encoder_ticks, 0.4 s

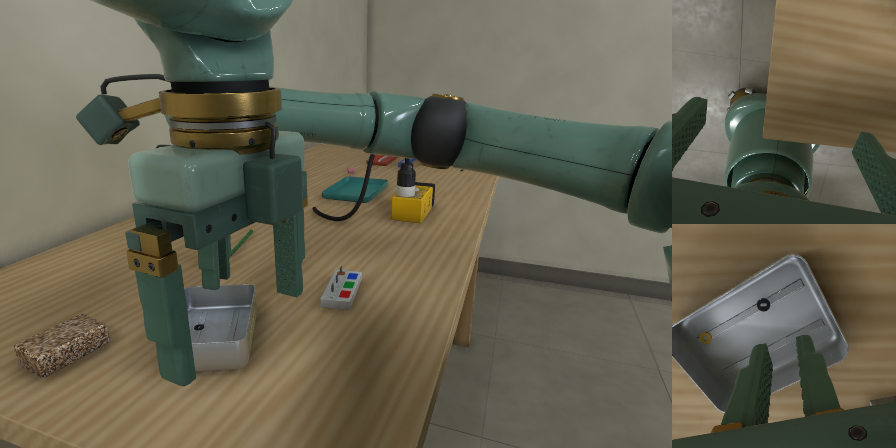R joints 114 19 -86 66 129 -117 70, 667 -126 78, 5 1 -100, 27 -96 0, 20. L joints 146 21 -104 104 154 -100 107, 473 52 167, 0 0 -100, 0 -100 0, 110. Torso joints 144. Camera 283 267 332, 44 -83 -33, -88 -47 -1
3348,2268,1073,2798,3521,721,2843,20,3713,2285,861,3231,3805,914,3268,110,144

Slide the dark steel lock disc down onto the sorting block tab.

3336,2161,1083,2614,3528,690,2753,20,3712,2286,861,3232,3804,915,3267,110,144
